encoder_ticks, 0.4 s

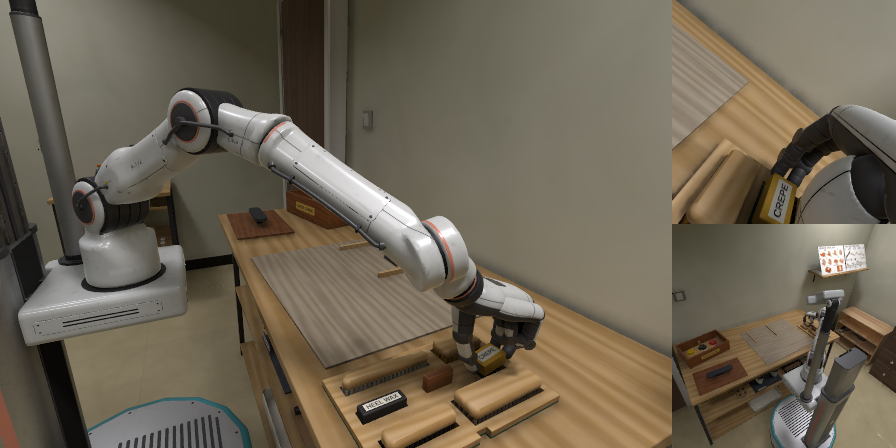R joints 51 55 64 43 51 -104, 671 -513 42, 18 -1 -98, 98 4 18, 51, tips 20 30 176, 34 102 178, 9 103 177, -14 61 80, -31 59 72. Torso joints 477. Base. Camera 206 -870 440, 40 87 -29, 91 -41 1
2628,2671,2776,2542,2631,863,51,20,30,176,34,102,178,9,103,177,-14,61,80,-31,59,72,477,0,0,2048

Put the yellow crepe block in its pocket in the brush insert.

2636,2695,2742,2514,2678,890,36,22,47,173,33,92,176,9,95,176,-14,62,79,-30,59,72,477,0,0,2048
